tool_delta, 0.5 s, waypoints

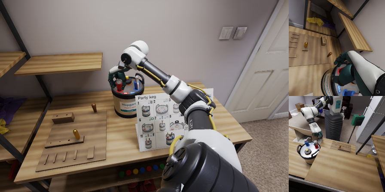R -125 416 590, -1 100 -4, -91 1 42, 34, tips 15 22 125, 24 71 125, 7 71 125, -10 40 66, -21 39 60. Base. Head -56 38. Camera 700, 1 63 78, 100 -2 0

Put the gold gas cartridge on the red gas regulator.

R657593599500496513500t500500500i500499500m500499500r500500499l500500499 B500500500
